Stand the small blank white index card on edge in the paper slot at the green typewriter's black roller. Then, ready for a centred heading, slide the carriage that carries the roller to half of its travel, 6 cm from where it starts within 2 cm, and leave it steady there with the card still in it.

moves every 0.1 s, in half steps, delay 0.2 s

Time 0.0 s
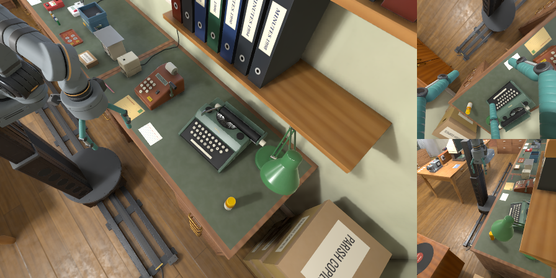C561 R425663346499600500434500575128e374576372

hold
B500497500
B500490500
B500481500
B500471500
B500462500
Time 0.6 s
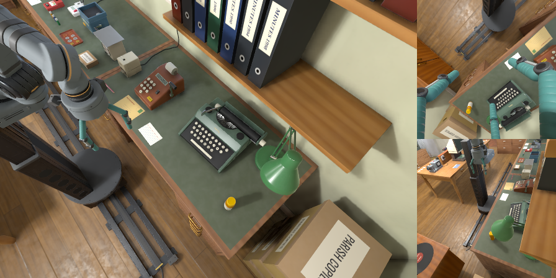C561 R426662345500600500434500575128e375576371

B499454500
B499447500
B500441500
B500437500
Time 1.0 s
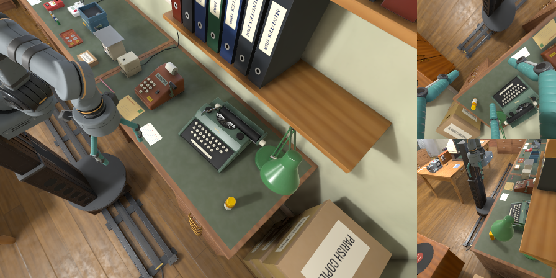C561 R438663331500600500434500575128e385576359

B499434500
B499432500
B500431501
B500432501
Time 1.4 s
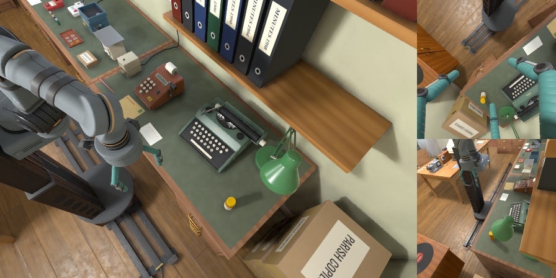C561 R457663310500600500434500575128e403576339

B499435500
B499439500
B500443500
B500449500
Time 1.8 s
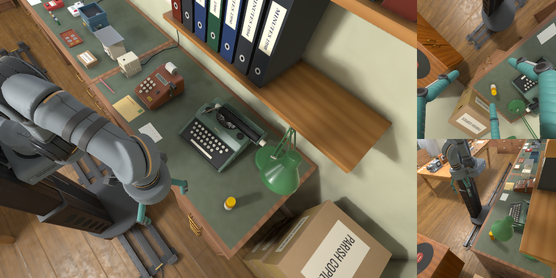C561 R476663288499600500434499575128e422576316

B500457500
B500466500
B499474500
B499484500
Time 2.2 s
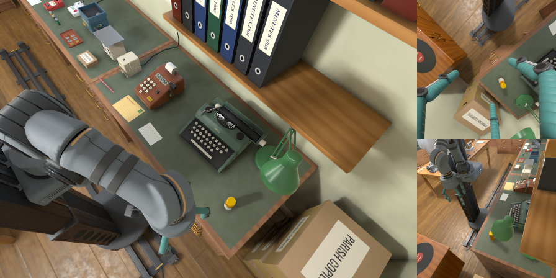C561 R490663272499600500434499575128e437576299

B500493500
hold
hold
hold
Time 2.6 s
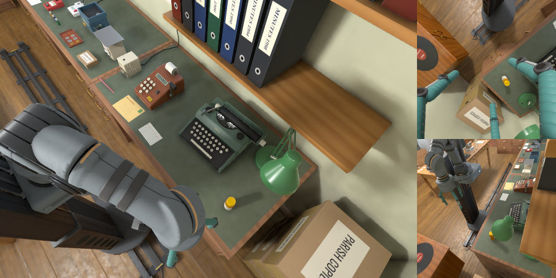C561 R494663267499600500434499575128e442576293

hold
hold
hold
hold
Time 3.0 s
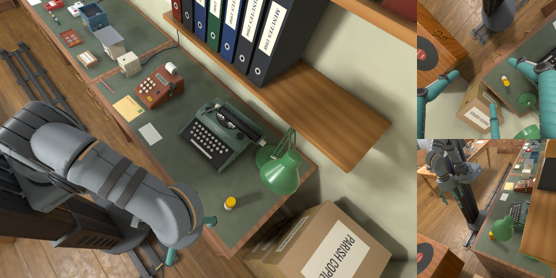C561 R493663268499600500434500575128e442576294

hold
hold
R500504500
R500512500e500512500
R500526500e500528500
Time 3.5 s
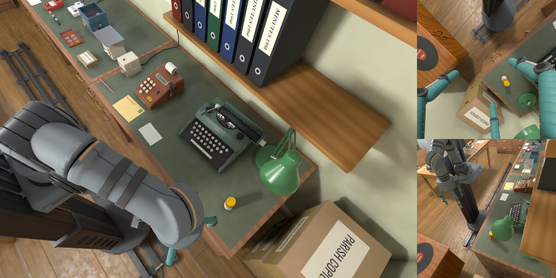C561 R493663268500600500434500575128e442576294

R500540500e500540500
R500552500e501544499
R500552500e503544500
R500544500e500542500
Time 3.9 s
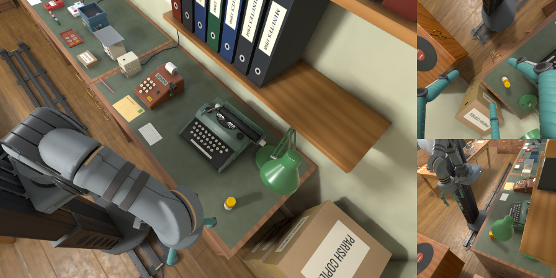C561 R493668268499600500434500575128e442581293

R500540500e500540500
R500538500e500540500
R500540500e500540500
R500540500e500540500
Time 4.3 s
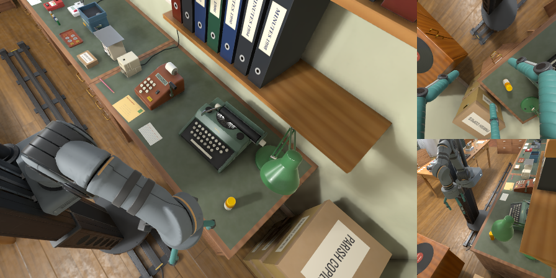C561 R493679268500600500434500575128e443590293

R500540500e500540500
R500538500e500540500
R500528500e497540500
R500514500e497528500
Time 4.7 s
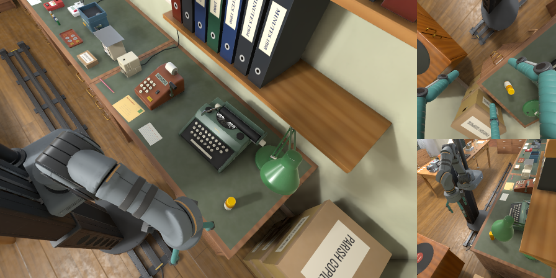C561 R493689268499600500434500575128e443601293

hold
hold
hold
hold
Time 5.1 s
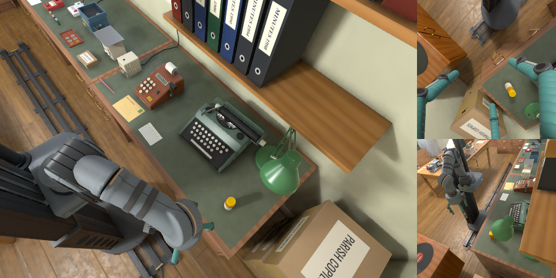C561 R494691268500600500434500575128e442605293

R487510538501496499460
R476520575501492499460
R469522596500492497460
R469522602500492497460
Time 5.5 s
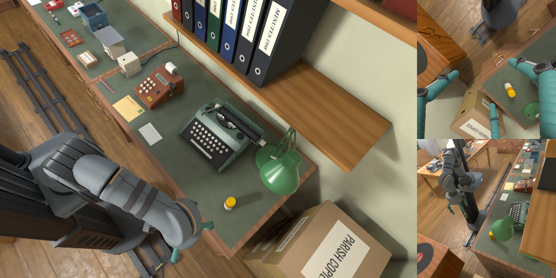C561 R493692270500600501433499574126e441604295

R467524600501490499460
R467524600501490499461
R467524600503490497500
R466524602504490499500
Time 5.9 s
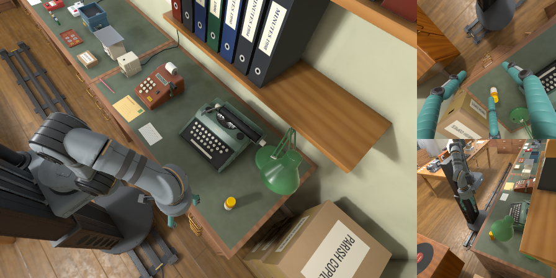C561 R486697292502600501428501569094e432601307

R467526600503490500500
R469528599501490499500
R467530600503490497500
R467530600503490497500
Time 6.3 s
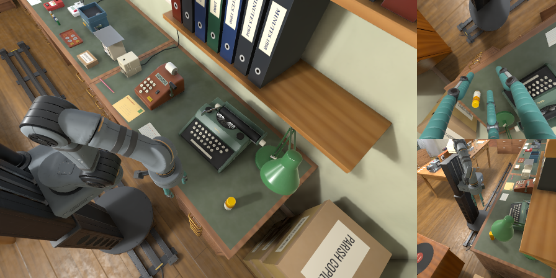C561 R479703314504600502423502564064e425600317

R469532599504490499500
R472532593503492500500
R477526571501494499500
R486518548501494499500e499500541
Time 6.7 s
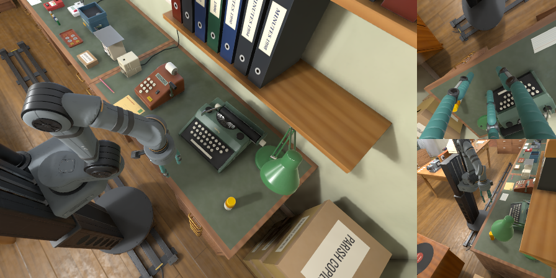C561 R472710336506600503419503558064e422600326

R487514535e494500557
R487514535503498500500e493500561
R487516538501496499500e494500551
R482524552500494497500e500502557
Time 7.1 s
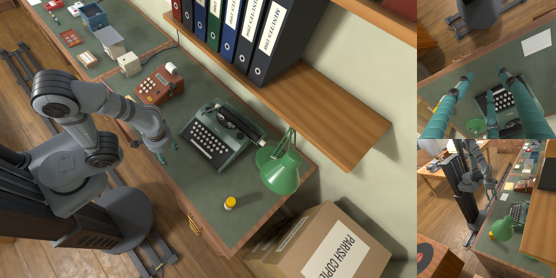C561 R469714348506600504416503555064e422600336

R476534575500492497500e503506568
R470544592500492497500e508512574
R469546596501492496500e508516574
R470548592503490497500e507522575
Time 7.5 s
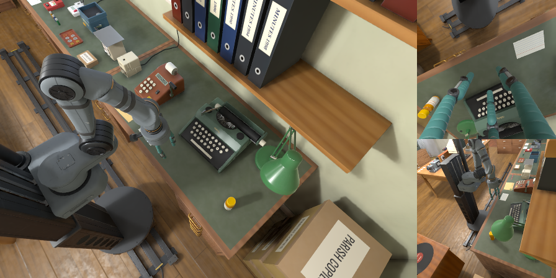C561 R465720360507600505414503551064e422601349

R472548590503490497500e504530575
R470550592501490496500e499536575
R469552593501492496500e494538574
R470552592503492497500e497540571
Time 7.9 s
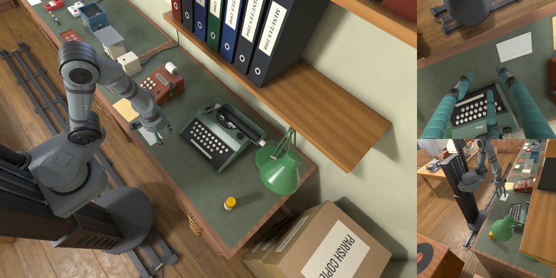C561 R459731380508599506411504546064e424606365

R472550590503490497500
R474546585503490497500
R474540576503492497500
R483524551
